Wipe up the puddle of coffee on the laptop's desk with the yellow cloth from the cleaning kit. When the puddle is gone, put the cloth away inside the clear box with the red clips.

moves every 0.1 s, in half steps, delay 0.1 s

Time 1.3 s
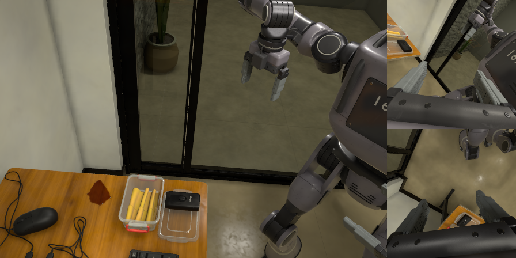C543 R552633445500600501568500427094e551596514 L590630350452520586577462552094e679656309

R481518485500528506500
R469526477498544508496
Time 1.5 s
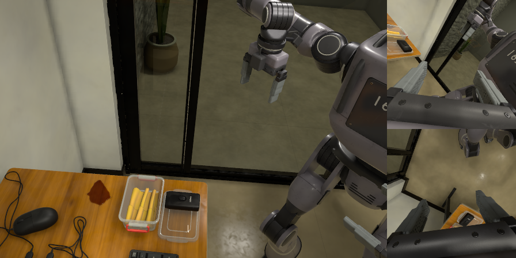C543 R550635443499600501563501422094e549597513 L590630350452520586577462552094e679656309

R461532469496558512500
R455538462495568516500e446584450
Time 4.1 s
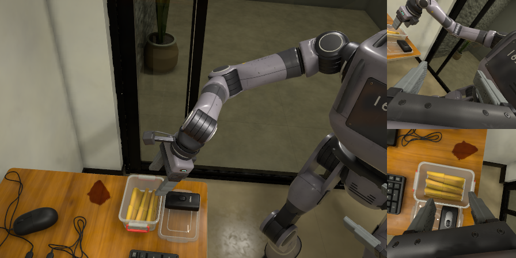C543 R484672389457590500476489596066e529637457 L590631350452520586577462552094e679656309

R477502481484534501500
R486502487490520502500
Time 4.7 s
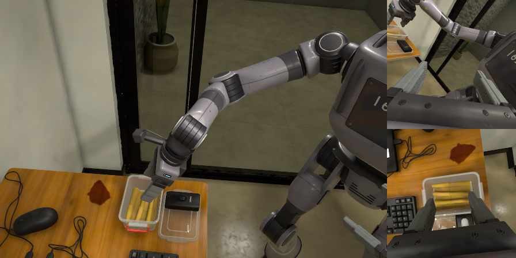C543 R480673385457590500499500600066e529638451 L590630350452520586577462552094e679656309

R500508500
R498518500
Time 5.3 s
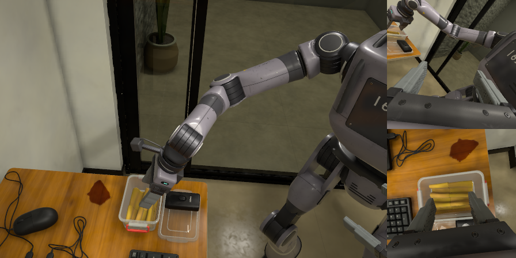C543 R478681385458591500498500600066e530640450 L590630350452520586577462552094e679656309

R488562498498498498500
R490558500
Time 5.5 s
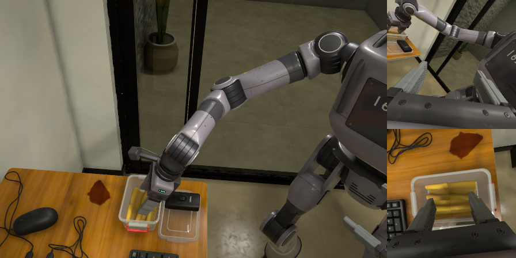C543 R477688385459591499497500600066e531642450 L590630350452520586577462552094e679656309

R494546500500500500500
R496532500
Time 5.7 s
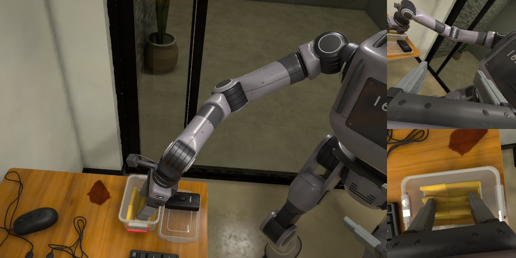C543 R476694385459591499497500600066e532643449 L590630350452520586577462552094e679656309

R498524500
R500520502
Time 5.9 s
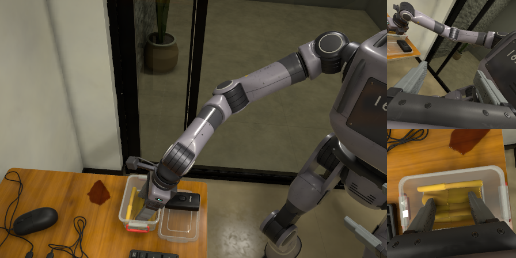C543 R475695385458591498497501600066e533644448 L590630350452520586577463552094e679656309

R502516504
R502514504
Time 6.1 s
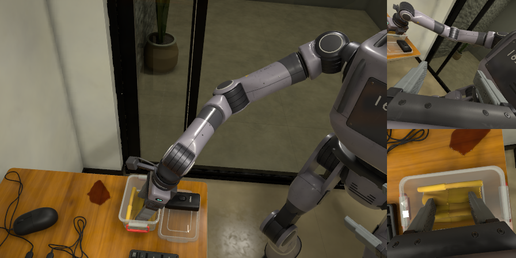C543 R475695385458591498497500600066e533644448 L590630350452520586577463552094e679656309

R502512504
R502510504502500498484
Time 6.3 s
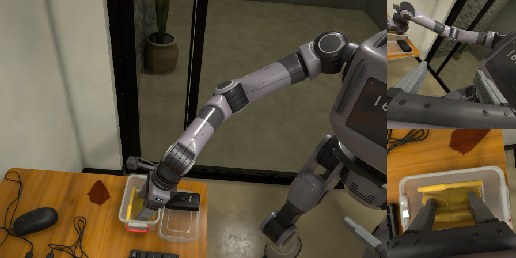C543 R475695385458591498497500600066e533644448 L590630350452520586577463552094e679656309

hold
R500508502500500500490
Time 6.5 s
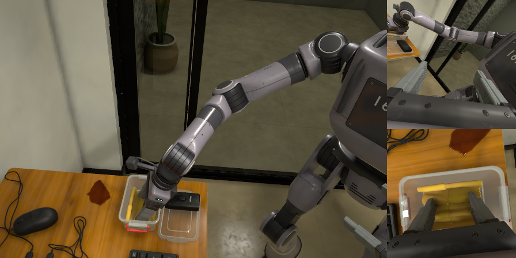C543 R475695385458591499497500600066e533644448 L590630350452520586577463552094e679656309

R500508504500500502490
R502508504502500504490
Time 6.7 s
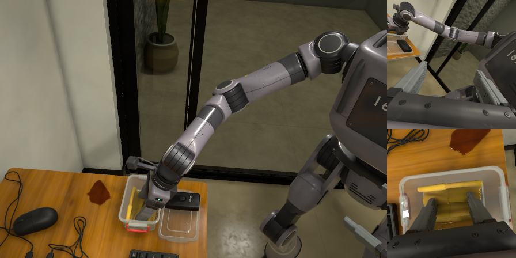C543 R475695385458591498497501600050e533644448 L590630350452520586577463552094e679656309

R502508502502500504490
R500508502502500502490
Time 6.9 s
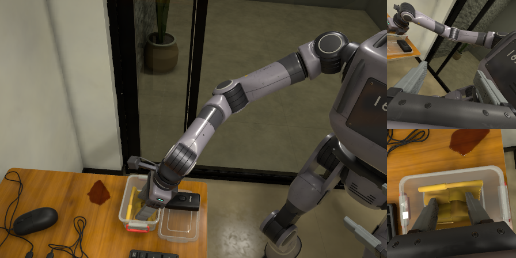C543 R475695385456590498497500600056e533644449 L590630350452520586577463552094e679656309

R500508502500500502490
R502508502500500502490
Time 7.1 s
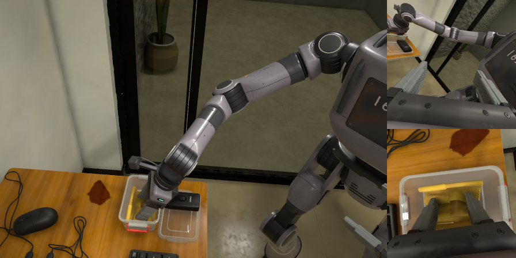C543 R475695385455589498497500600045e533644449 L590630350452520586577463552094e679656309

R502508504502502502490
R500508502502502502490
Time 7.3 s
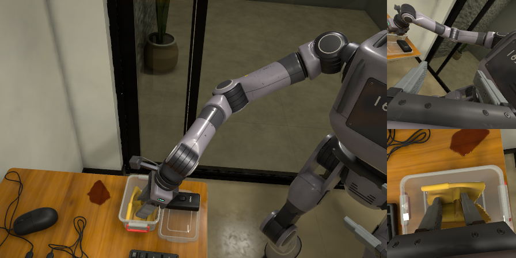C543 R475695385454589498497501600044e533645450 L590630350452520586577463552094e679656309

R500508502502500502490
R500508502502500500490
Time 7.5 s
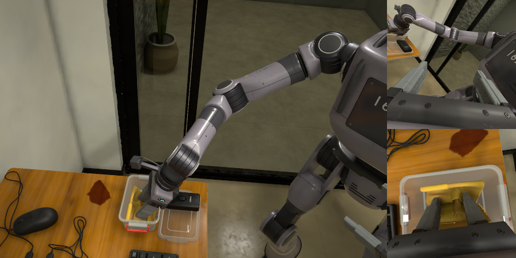C543 R475695385453588498497501600035e533645450 L590630350452520586577463552094e679656309

R500510504502500500490
R502510502500500500490
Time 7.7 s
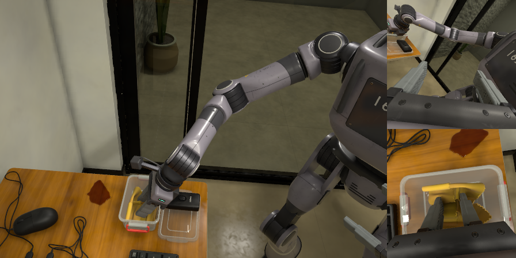C543 R475695385453588499497500600036e533645450 L590630350452520586577463552094e679656309

R502510502500500498490
R500510502502500498490
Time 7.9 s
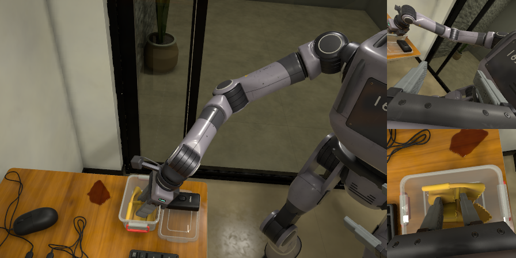C543 R475695385452588498497501600036e533645450 L590630350452520586577463552094e679656309

R502510502502500498490
R502510502502500498490
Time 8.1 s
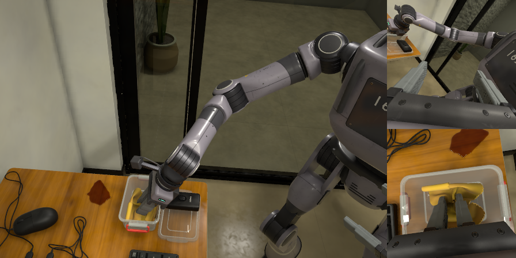C543 R475695385452588498497501600026e533645450 L590630350452520586577463552094e679656309

R500510502502500498490
R502510502502500500490
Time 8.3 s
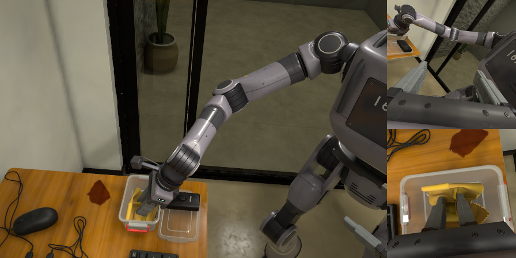C543 R475695385453588498497501600026e533645450 L590630350452520586577463552094e679656309

R502510502502500500490
R502510504502500498495
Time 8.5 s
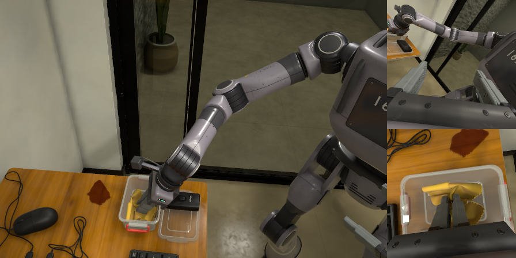C543 R475695385452588498497500600011e533645450 L590630350452520586577463552094e679656309

R502510502500500498494
R500510502500500498492
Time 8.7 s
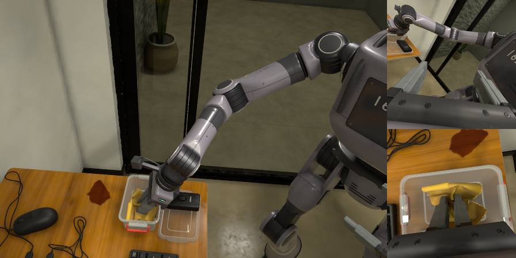C543 R475695385452588498497500600016e533645450 L590630350452520586577463552094e679656309

R502510502502500498492
R502510502502500498492
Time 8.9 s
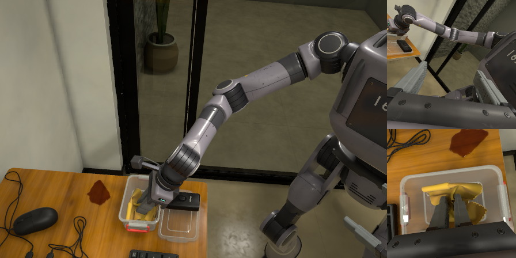C543 R475695385452588498497501600016e533645450 L590630350452520586577463552094e679656309

hold
R500510502502500498495
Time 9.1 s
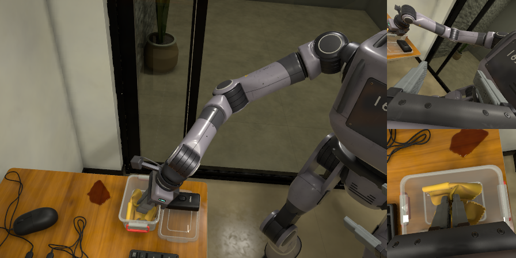C543 R475695385452588498497501600007e533645450 L590630350452520586577463552094e679656309

hold
hold
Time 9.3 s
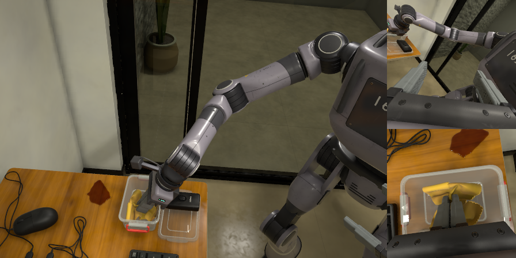C543 R475695385452588498497500600007e533645450 L590630350452520586577463552094e679656309

hold
hold
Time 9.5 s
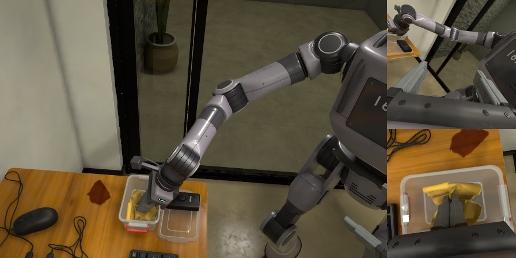C543 R475695385452588498497500600006e533645450 L590630350452520586577463552094e679656309

hold
R502500504
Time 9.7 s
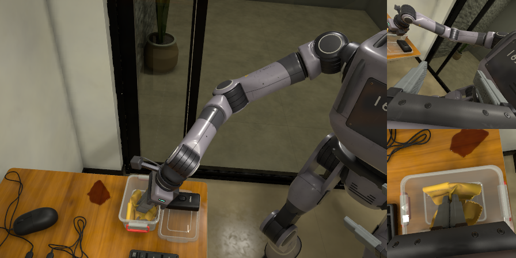C543 R475695385452588498497500600006e533645450 L590630350452520586577463552094e679656309

R502488504500500498490
R500462502500500500500
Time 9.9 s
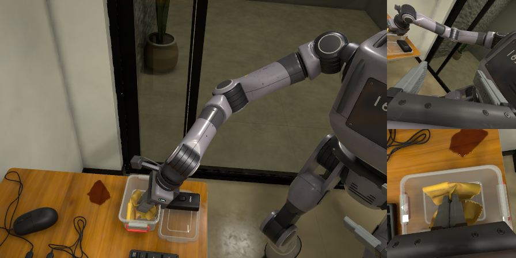C543 R476694385453588499497500600005e533645450 L590630350452520586577462552094e679656309

R500436500
R498422500
